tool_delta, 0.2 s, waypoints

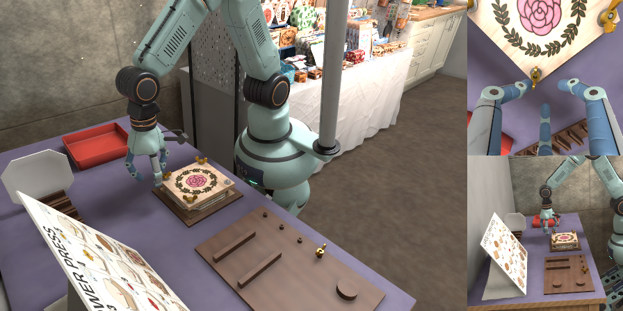R -209 491 650, 0 100 0, -48 0 -88, 47, tips 0 -32 147, 27 16 147, -27 16 147. Base. Camera 560, 1 54 84, 100 -1 0

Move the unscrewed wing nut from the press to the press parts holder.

R508520500500500514490t500506499i493496498m507496498 B500500500
